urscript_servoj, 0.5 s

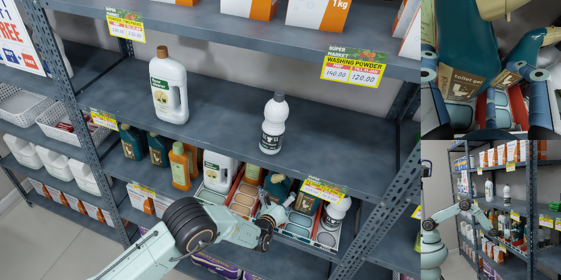R joints 33 55 88 -32 -47 110, 698 -351 110, 95 -17 -26, -18 -98 0, 104, tips 0 -101 136, 34 20 146, -34 20 147. Torso joints 313. Base. Camera -39 -378 1071, 66 30 -69, 41 -91 0
servoj([0.5743, 0.9598, 1.5306, -0.5589, -0.8121, 1.9185])
rq_move(68)
set_thumb([0.000, -0.101, 0.136])
set_index([0.034, 0.020, 0.146])
set_middle([-0.034, 0.020, 0.147])
set_torso([0.313])
set_base([0.000, 0.000, 0.0000])

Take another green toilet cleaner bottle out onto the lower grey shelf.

servoj([0.5742, 0.9601, 1.5298, -0.5583, -0.8116, 1.9179])
rq_move(105)
set_thumb([0.000, -0.102, 0.136])
set_index([0.020, 0.011, 0.147])
set_middle([-0.020, 0.011, 0.147])
